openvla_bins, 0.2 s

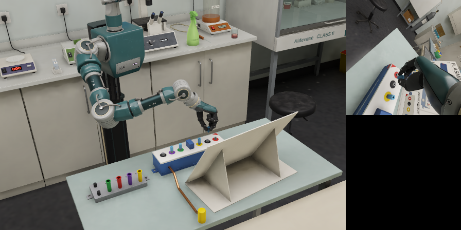R 151 55 1599, 14 94 31, 90 -25 35, 3, tips 16 38 124, 24 59 125, 6 53 125, -10 43 56, -22 42 51. Base. Camera 968, -4 -87 -49

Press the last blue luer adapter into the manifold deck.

145 134 132 129 128 128 0 128 128 128 128 128 128 128 128 128 128 128 128 128 128 128 128 128 128
